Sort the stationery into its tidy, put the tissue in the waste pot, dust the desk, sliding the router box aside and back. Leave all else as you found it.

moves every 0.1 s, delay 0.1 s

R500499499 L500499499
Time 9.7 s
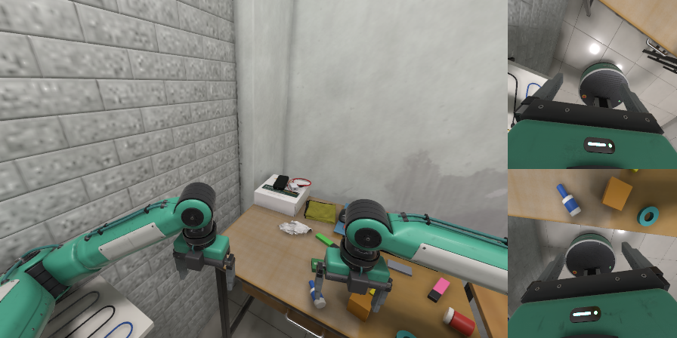C524 R553616327501600500597499477110e635572286 L472613336500600499597500477110e389596325 E513524

R500498499 L500498499
R500495499e500496500 L500495499e501496500
R500491499e500492500 L500490499e501491500
R500486499e500487500 L500486499e501487500
R500483499e500484500 L500483499e501484500
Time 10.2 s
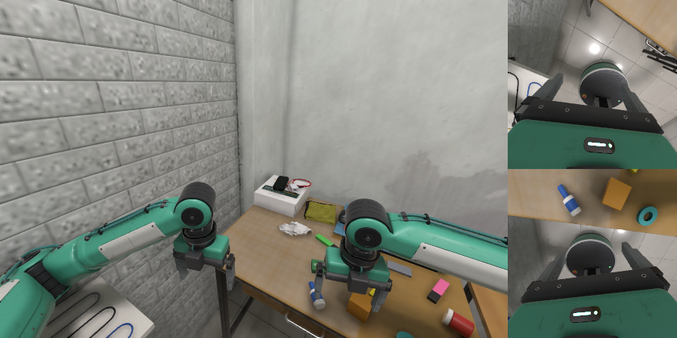C524 R553616327501600500597499477110e635572286 L472613336500600499597500477110e389596325 E513524

R500479499e500480500 L500479499e501480500
R500475499e500477500 L500474499e501476501
R500471499e499476501 L500471498e502475502
R500472499e499477501 L500472499e502476502
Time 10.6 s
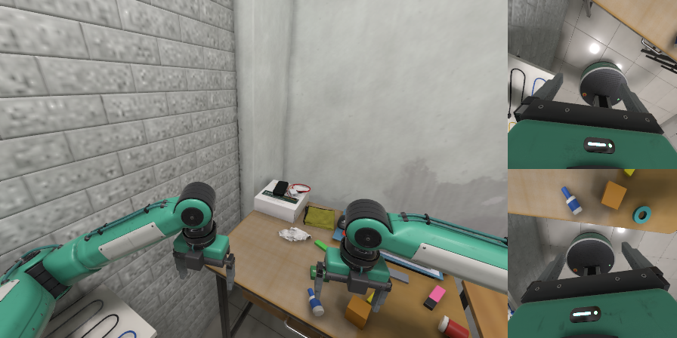C524 R553615327501600500597499477110e635572286 L472611336500600499597500477110e389595326 E513524

R500476499e500478500 L501476499e501478501
R500478499e500479500 L500478499e501479501
R500480499e500481500 L500480499e501481500
R500480499e500481500 L500480499e501481500
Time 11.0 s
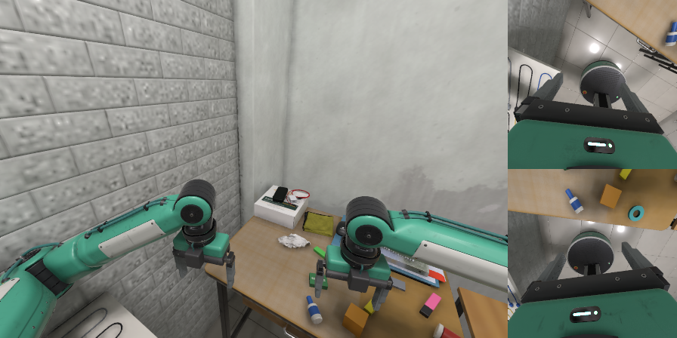C524 R553614327501600500597499477110e635570286 L472611336500600499597500477110e390594326 E513524

R500478499e500480500 L500478499e501479500
R500475499e500478500 L500475499e501477501
R500477499e500479500 L500477498e501479500
R500478499e500479500 L500478498e501479500
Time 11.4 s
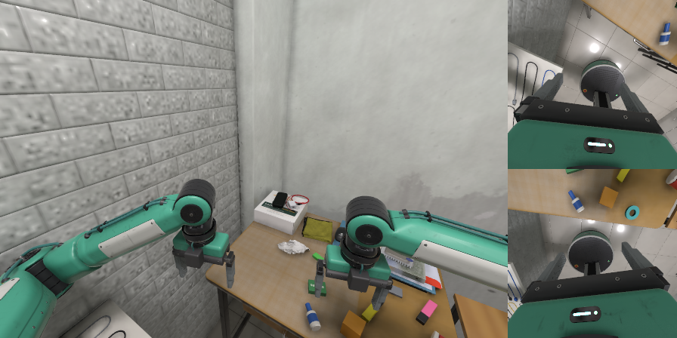C524 R553614327501600500597499477110e635570286 L472611336500600499597500477110e390594326 E513524

R500478499e500478500 L500478499e500478500
R500479499e500479500 L500479499e500479500
R500478499e500480500 L500478499e501479501
R501479499e500481500 L500479499e501480500
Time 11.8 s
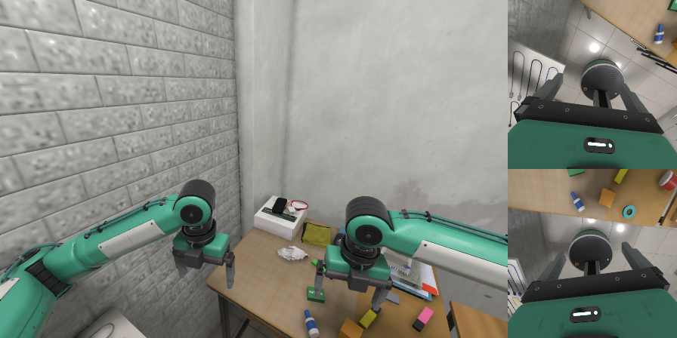C524 R553615327501600500597499477110e635570286 L472611335500600499597500477110e390594326 E513524

R500478499e500480500 L500478499e501480500
R500477498e500479500 L500478499e501479500
R500477498e499479501 L500477499e501478501
R500479499e500480500 L500479499e501480501
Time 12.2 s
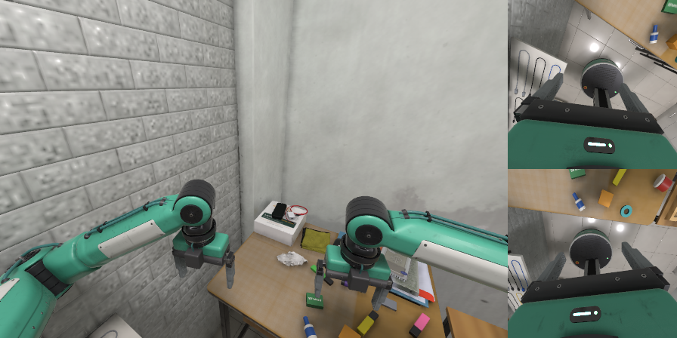C524 R553615327501600500597499477110e635570286 L472611336500600499597500477110e390594326 E513524

R500481499e499482500 L501480499e501482500
R500479499e499481500 L501479498e501480500
R500477499e500478500 L500477498e501478500
R500478498e500478500 L500477498e500478500
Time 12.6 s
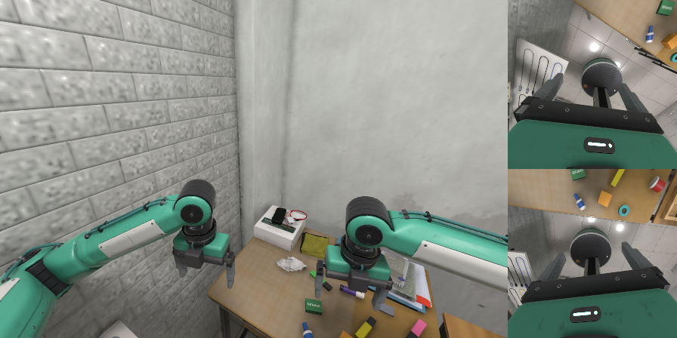C524 R553615327501600500597499477110e635571286 L472611335500600499597500477110e390594325 E513524

R500477498e500478500 L500476499e501478501
R500477499e500479500 L500477499e501478501
R500479499e499481500 L500479499e501481500
R500480499e500481500 L500481499e500480499
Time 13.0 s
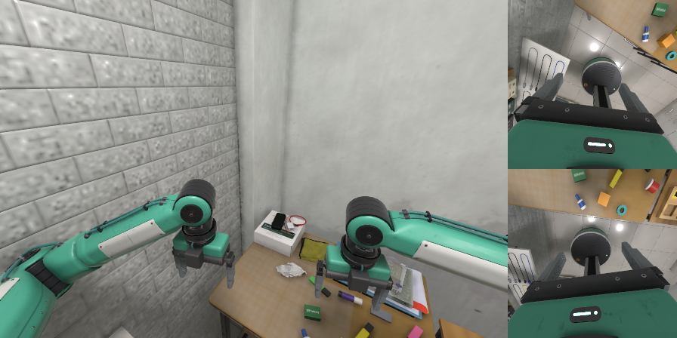C524 R553615327501600500597499477110e635570286 L472611335500600499597500477110e390594326 E513524

R500483499e500481500 L500483499e499480498
R500488499e500486500 L500487498e500486499
R500492499 L500491498e501492500
hold
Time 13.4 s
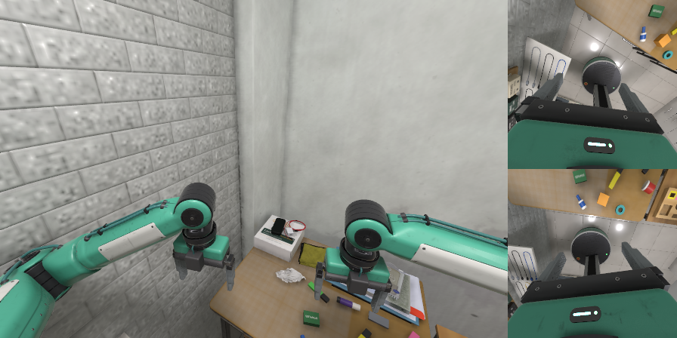C524 R553617327501600500597499477110e635572286 L472613335500600499597500477110e389596325 E513524

R501497499
hold
R500498498
hold
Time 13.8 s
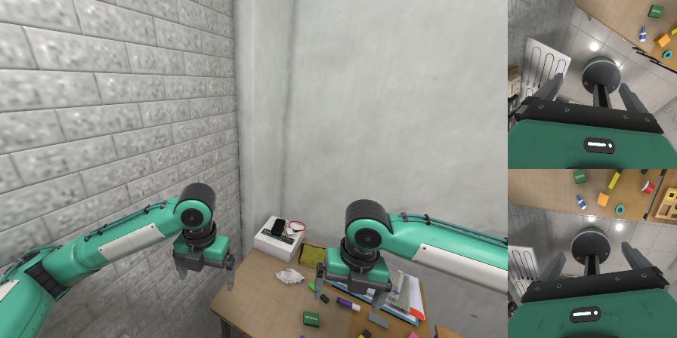C524 R553616327501600500597499477110e635572286 L472613335500600499597500477110e389596325 E513524

E498501
E482511
E452529
E417550
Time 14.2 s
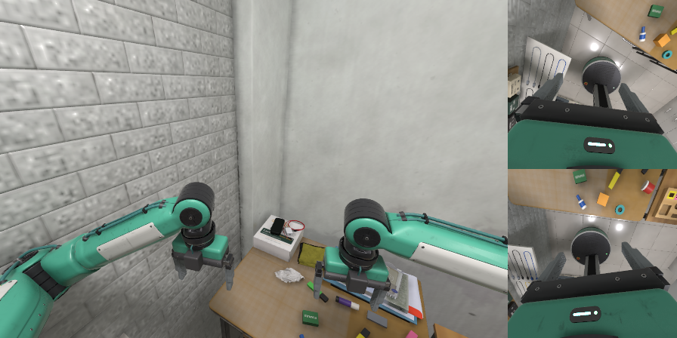C525 R550616329501600500598499480110e633572290 L469612334500600499598500480110e386596321 E512525

E389567
E376575
E381572
E404558
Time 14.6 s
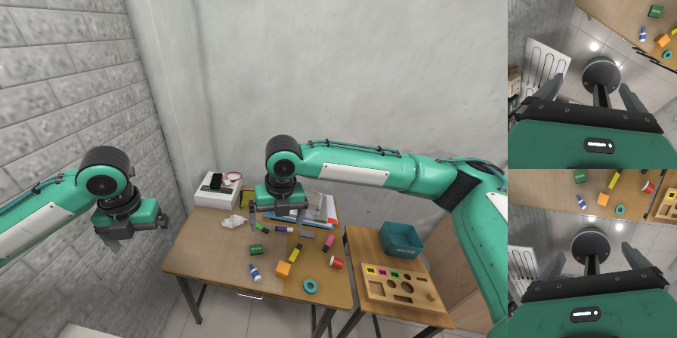C543 R494609342501600500595499530110e586565349 L421606308500600499595500530110e355589256 E482543

E439537
hold
hold
hold
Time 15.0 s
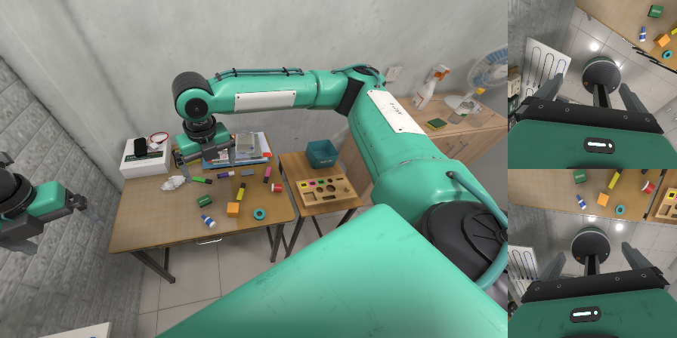C550 R471607340501600500587499549110e559563366 L406603291501600499587500549110e353587227 E470550

hold
hold
hold
R503505502501496501495 L495498507500501500500e498492502
R506512505502492501488 L489498517e495482503
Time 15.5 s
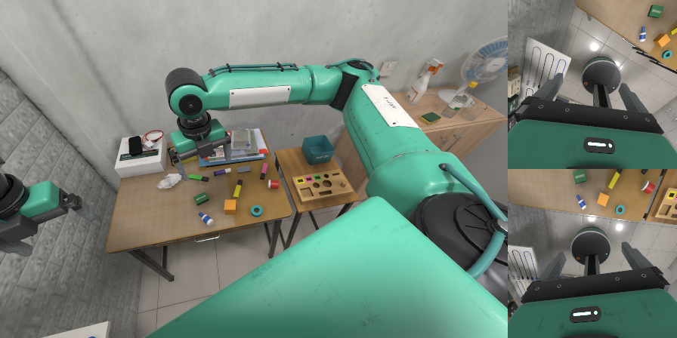C550 R471608340500600501586499551108e559563366 L405603292501600499587500549110e353586226 E470550

R510519508503488502500 L481497526500502501500e493472505
R511522510503485503492 L477497533500503501500e493465508
R512524511503483503500 L474496537501504500500e495463510
R512525511504483503492 L472495539501504500500e498466513
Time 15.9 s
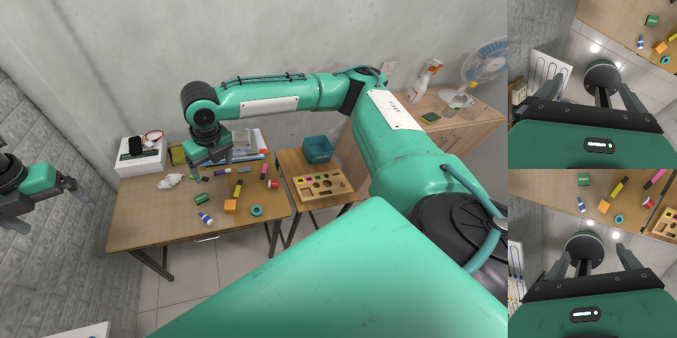C550 R475617344497600504573499568090e567567365 L396602305501600499589500546110e350572229 E470550

R512526510504483504500 L471495538501504501500e502476518
R512525510503483504492 L472496539501504501500
R512525510502483504500 L472497539501503500500
R511525511503483504492 L472497540500503500500
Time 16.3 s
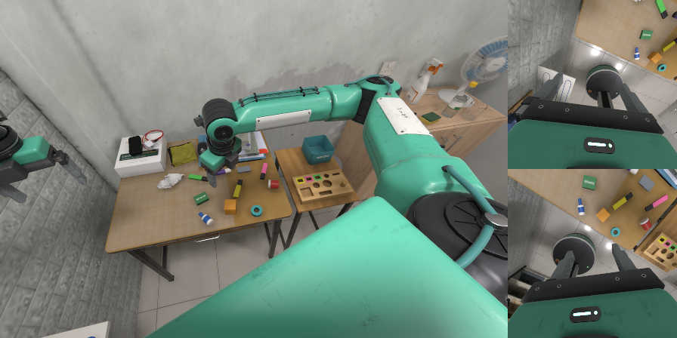C550 R480629350489599507552500586066e576572362 L382601324501600499591500541110e351565237 E470550

R511526510503483504500 L471497540500504501500
R511525510502483505492 L472496539501504501500
R512525510501483505500 L472496539501504501500
R511525510502483505492 L472496538501504501500e516490532
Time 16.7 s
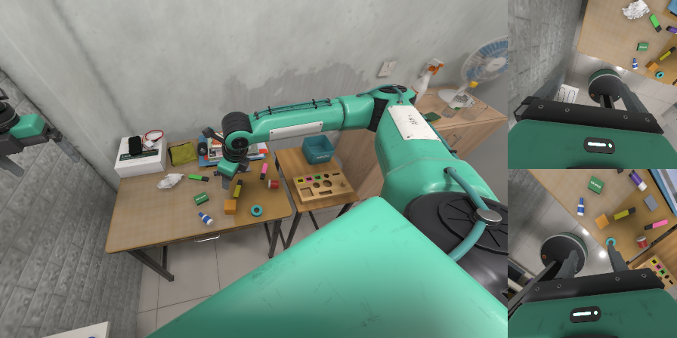C550 R485640354481598506529500596050e586575359 L370600340500600499593500536110e356563249 E470550

R511524509502483505500 L473497537501503501500
R511524508501484504496 L475497535501503501500
R509519507500487504500e510501495 L481498528
R506513505500491503500 L487498519500502501500
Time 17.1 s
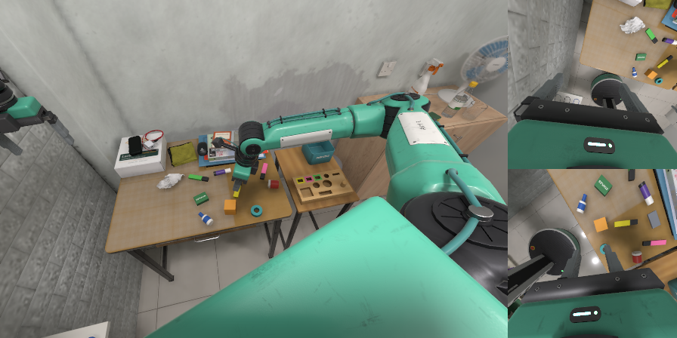C550 R488649357475597502510500600046e593577355 L360599353500600500595500533110e363559261 E470550

R503506502501495502500 L493499509
hold
L500499498501500500500
hold
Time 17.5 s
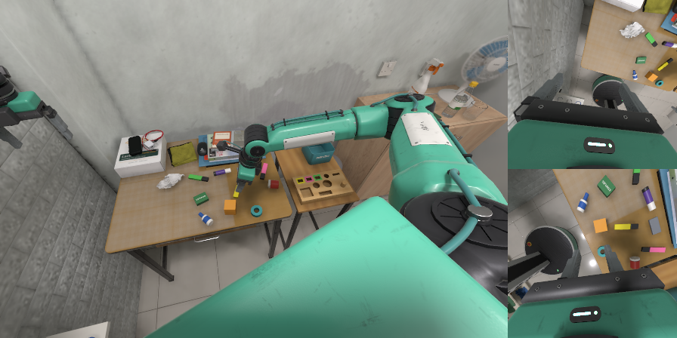C550 R489651358474596502505500600046e594577355 L358599356500600500595500532110e365558264 E470550

R500499499
hold
hold
L501498498
R500498498
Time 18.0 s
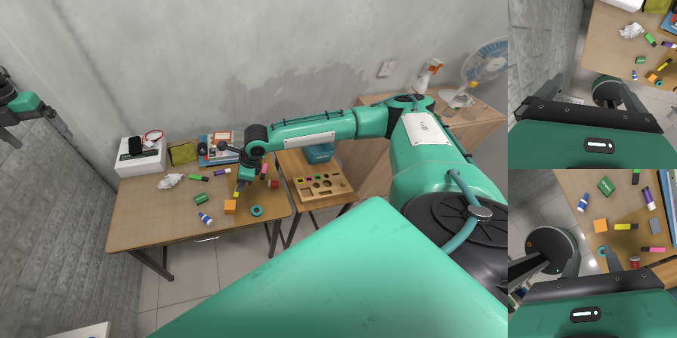C550 R489651358474596502505500600046e594577355 L358599356500600500595500532110e365559264 E470550

hold
hold
hold
B502500500
B508499500
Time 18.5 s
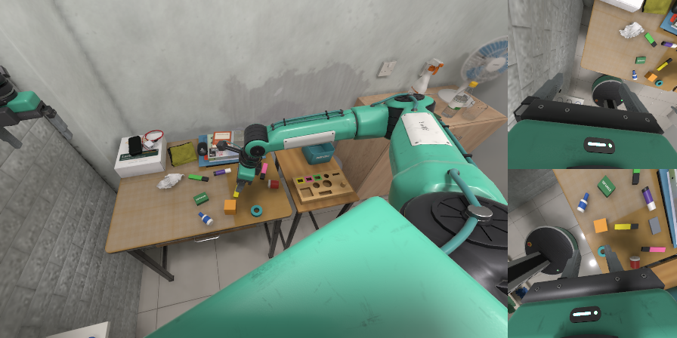C550 R489651358474596502505500600046e594577355 L358598356500600500595500532110e365559264 E470550

B516497500
B524495500
B532494501
B539493501
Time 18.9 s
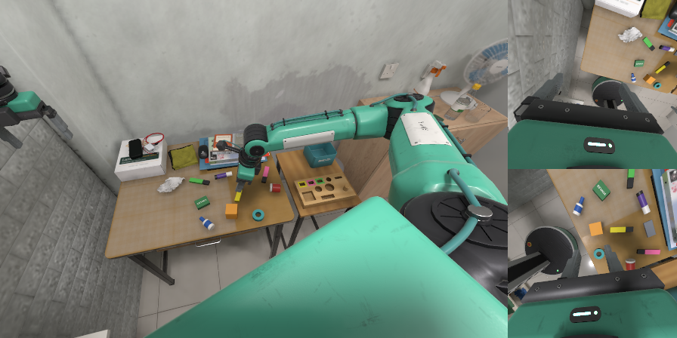C550 R489651359474596502505500600046e594578356 L358598356500600500595500532110e365559265 E470550

B545492501
B549491500
B551490500
L501499498 B553490501
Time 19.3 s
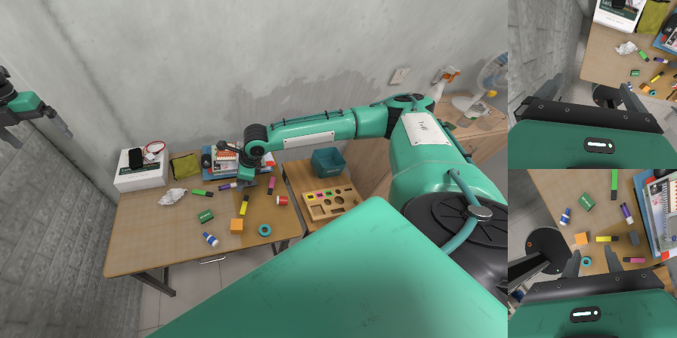C550 R489651358474596502505500600046e595577352 L358599356500600500595500532110e366559261 E470550

B553490501
B553490501
B548491501
B544492501
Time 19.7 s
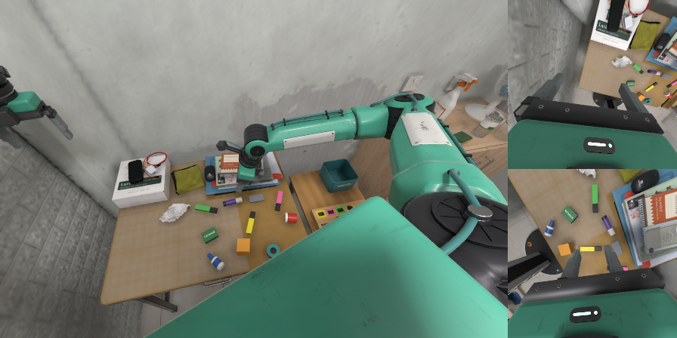C551 R489651358474596501505500600046e595577354 L359599355500600500595500532110e365559263 E470550

B539493500
B532494500
B524496500
B516497500
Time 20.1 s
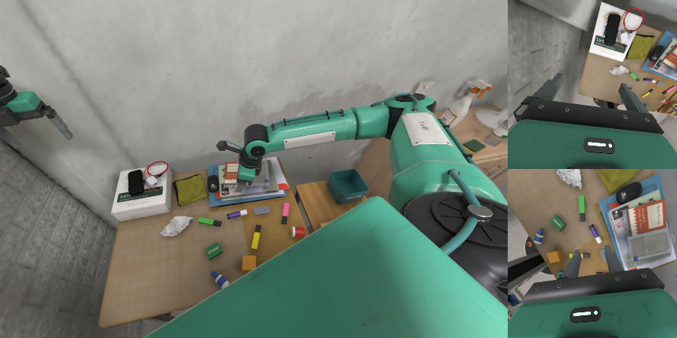C551 R489651357474596501505500600046e595577353 L359599355500600500595500532110e365558262 E470550

hold
hold
hold
hold
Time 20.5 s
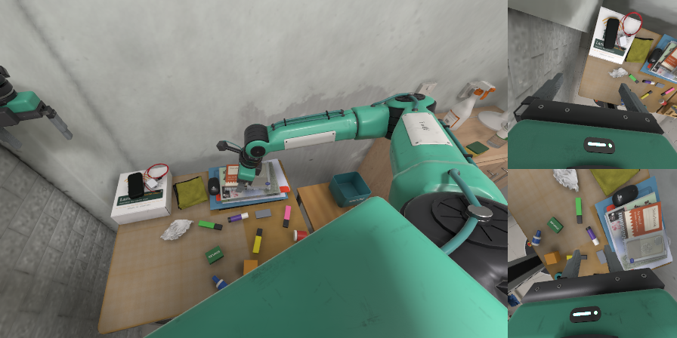C550 R489651358474596502505500600046e594577355 L359598355500600500595500532110e365559264 E470550

hold
hold
hold
hold
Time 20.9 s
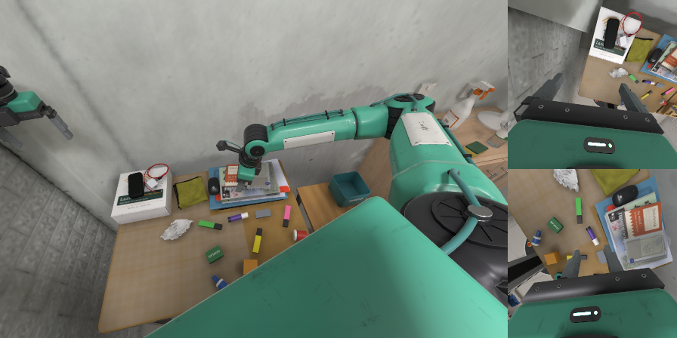C550 R489651358474596501505500600046e594577354 L358599356500600500595500532110e365559263 E470550

hold
hold
hold
E507500
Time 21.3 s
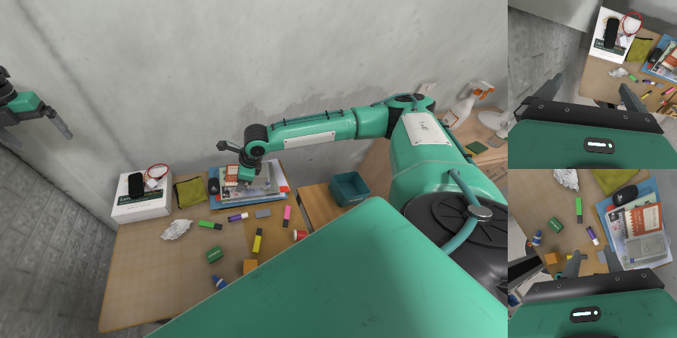C550 R489651358474596502505500600046e594577355 L358599356500600500595500532110e365559264 E470550

E529500
E557500
E578500
E578500
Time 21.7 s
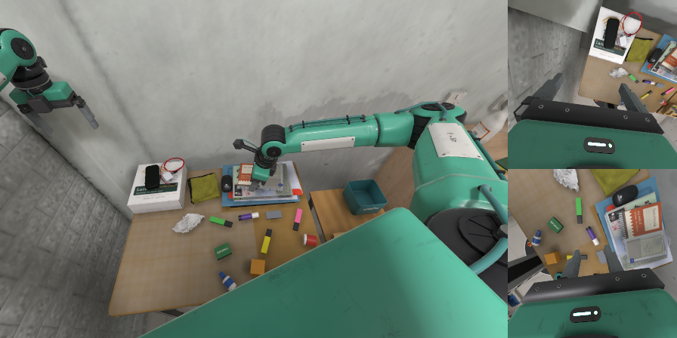C550 R512651358474596506523500597046e615577336 L383599379500600500599500514110e373559287 E480550

E556500
hold
hold
hold
